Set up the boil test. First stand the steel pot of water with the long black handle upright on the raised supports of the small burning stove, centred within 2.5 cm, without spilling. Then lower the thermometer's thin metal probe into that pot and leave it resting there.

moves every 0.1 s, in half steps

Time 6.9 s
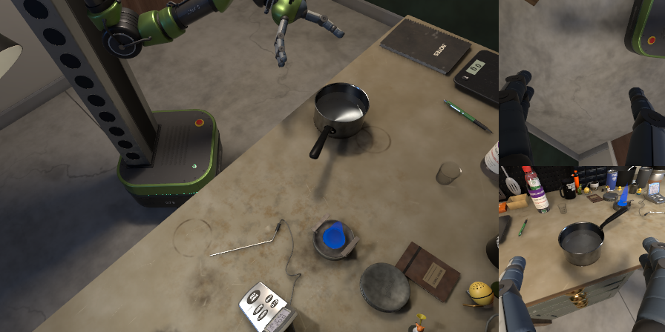C557 R526637425545541420413500451126t500415639i512584641m488584641e402636452 L518697559500600500400500501126t500575645i512426647m488426647e455610560

R498500499e513532501 L496534499e504530500
Re513528501 L498528499e504524500
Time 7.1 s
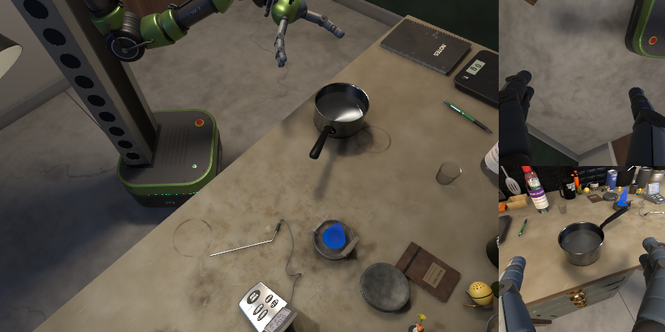C557 R526637425545541420413500451126t500415639i512584641m488584641e403639452 L518701559500600500400500501126t500575645i512426647m488426647e455613560

L497520501e504518500
L497514501e504512500
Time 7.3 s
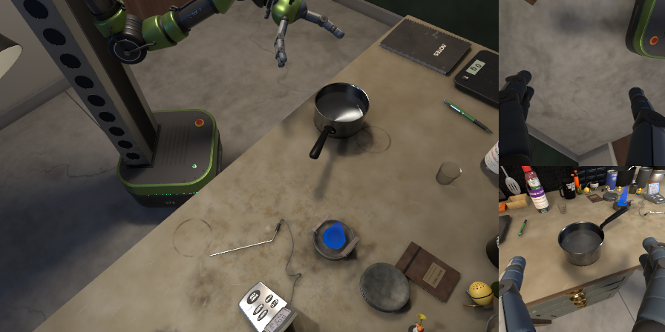C557 R526637425545541420413500451126t500415639i512584641m488584641e404641452 L518702559500600500400500501126t500575645i512426647m488426647e455615560

L497508501e504504500
hold
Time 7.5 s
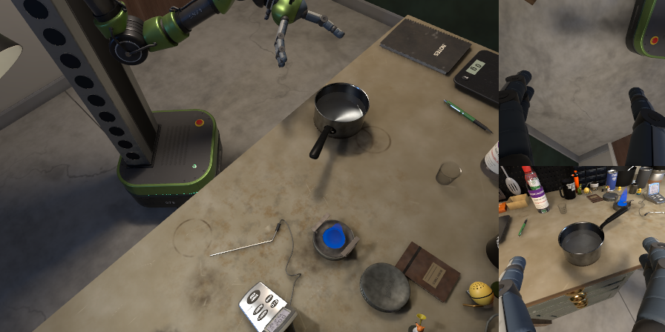C557 R526637425545541420413500451126t500415639i512584641m488584641e404642452 L518703559500600500400500501126t500575645i512426647m488426647e455616560

hold
hold
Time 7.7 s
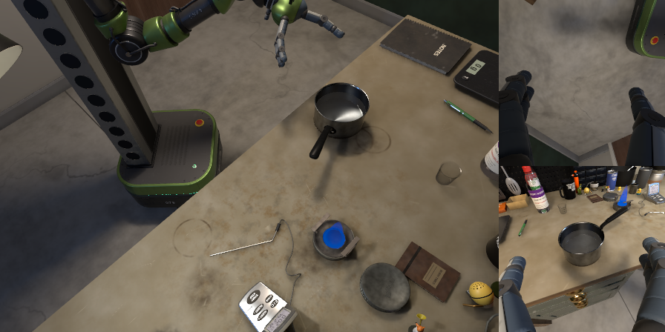C557 R526637425545541420413500451126t500415639i512584641m488584641e404642452 L518703559500600500400500501126t500575645i512426647m488426647e455616560

R504512491
R510528480
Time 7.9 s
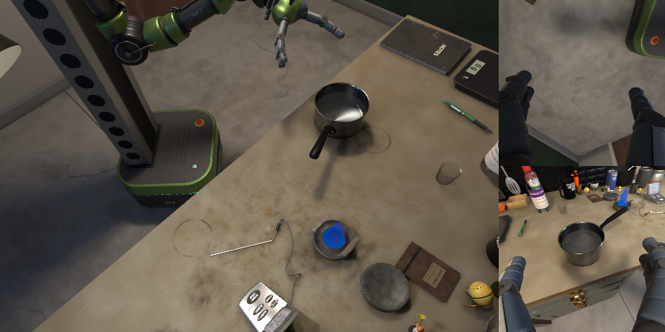C557 R527638425545541420413500451126t500415639i512584641m488584641e404642452 L518703559500600500400500501126t500575645i512426647m488426647e455616560

R521550463
R529568449
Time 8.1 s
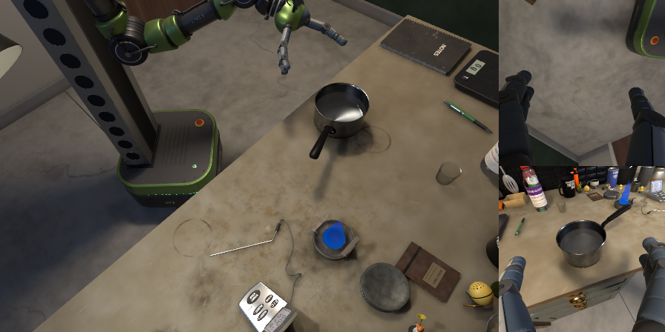C557 R529642422545541420413500451126t500415639i512584641m488584641e405642452 L518703559500600500400500501126t500575645i512426647m488426647e455616560

R535576438
R536576435
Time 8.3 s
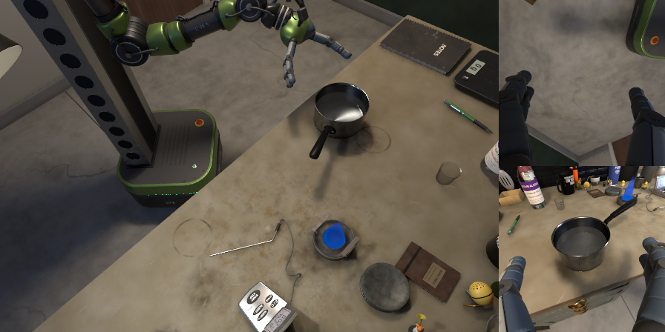C557 R532649417544541420413500451126t500415639i512584641m488584641e406642451 L518703559500600500400500501126t500575645i512426647m488426647e455616560

R536564437
R532552440
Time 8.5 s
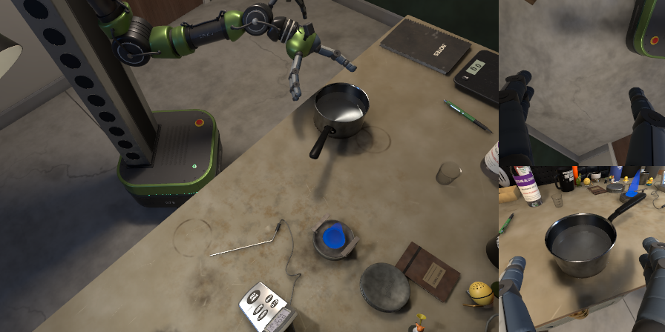C557 R535655411544541420413500451126t500415639i512584641m488584641e408642450 L518703559500600500400500501126t500575645i512426647m488426647e455616560

R529542443
R528534444
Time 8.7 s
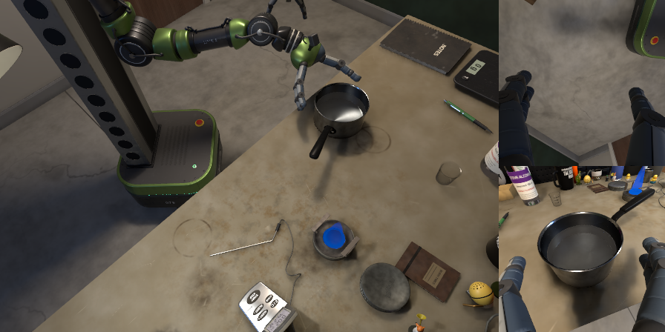C557 R538658406545541420413500451126t500415639i512584641m488584641e410641449 L518703559500600500400500501126t500575645i512426647m488426647e455616560

R526526450
R520520459
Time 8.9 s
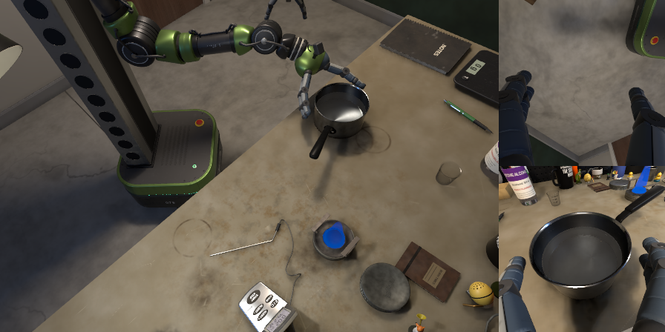C557 R540661402544541420413500451126t500415639i512584641m488584641e413640448 L518703559500600500400500501126t500575645i512426647m488426647e455616560

R512512475
hold
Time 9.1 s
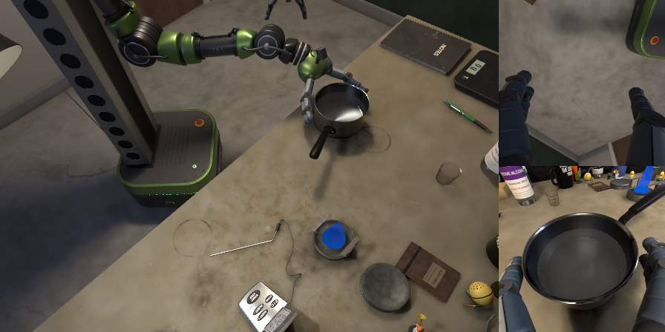C557 R541662400545541420413500451126t500415639i512584641m488584641e415640447 L518703559500600500400500501126t500575645i512426647m488426647e455616560

hold
hold
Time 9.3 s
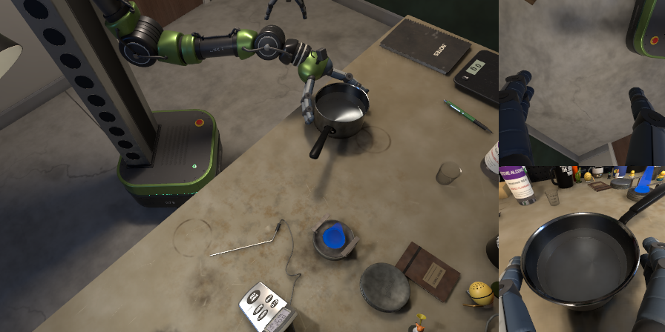C557 R541662400545541420413500451126t500415639i512584641m488584641e415640447 L518703559500600500400500501126t500575645i512426647m488426647e455616560

hold
hold
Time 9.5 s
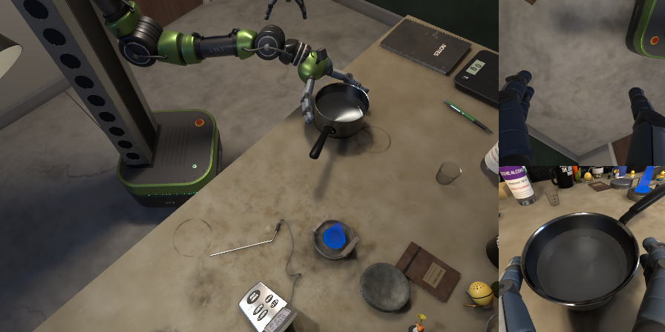C557 R541662400545541420413500451126t500415639i512584641m488584641e415640447 L518703559500600500400500501126t500575645i512426647m488426647e455616560

Rt500506504i500492505m500492505
Rt500510506i500488506m500488506
